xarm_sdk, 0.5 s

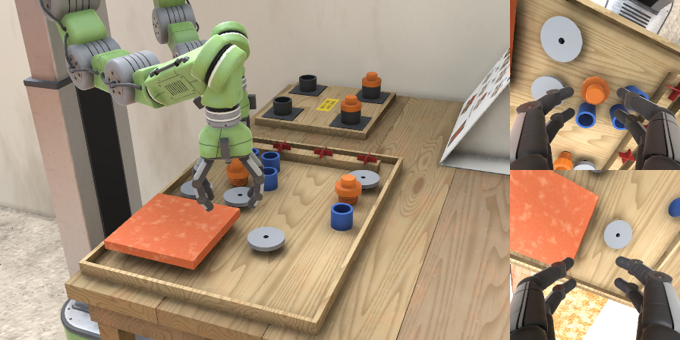R 569 -433 953, 1 0 -100, 90 44 1, 61, tips 19 -38 147, 18 38 147, -18 38 147, -18 -38 147. L 439 -140 895, 0 0 -100, -36 93 0, 62, tips 19 39 146, 18 -39 146, -18 -39 146, -18 39 146. Base. Camera 1041 -1303 1515, -39 80 -46, 91 41 -5
right.set_servo_cartesian([568.8, -432.9, 952.8, 179.6, 0.1, 116.1])
right.set_gripper_position(408)
right.move_thumb(18.7, -38.1, 147.0)
right.move_index(18.4, 38.5, 146.7)
right.move_middle(-18.4, 38.2, 146.5)
right.move_ring(-18.4, -38.0, 146.6)
left.set_servo_cartesian([439.0, -140.5, 895.3, 180.0, 0.2, -159.2])
left.set_gripper_position(416)
left.move_thumb(18.7, 38.8, 146.1)
left.move_index(18.4, -39.0, 146.3)
left.move_middle(-18.4, -39.3, 146.3)
left.move_ring(-18.4, 38.6, 146.2)
base.move(0.0, 0.0, 0.0)

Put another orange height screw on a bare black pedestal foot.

right.set_gripper_position(411)
right.move_index(18.4, 39.3, 146.6)
right.move_middle(-18.4, 38.1, 146.6)
right.move_ring(-18.4, -38.3, 146.6)
left.set_servo_cartesian([437.6, -141.1, 858.3, 180.0, 0.2, -159.2])
left.set_gripper_position(362)
left.move_thumb(18.7, 33.8, 146.1)
left.move_index(18.4, -34.0, 146.3)
left.move_middle(-18.4, -34.4, 146.3)
left.move_ring(-18.4, 33.6, 146.2)
base.move(-0.1, 0.1, 0.0)
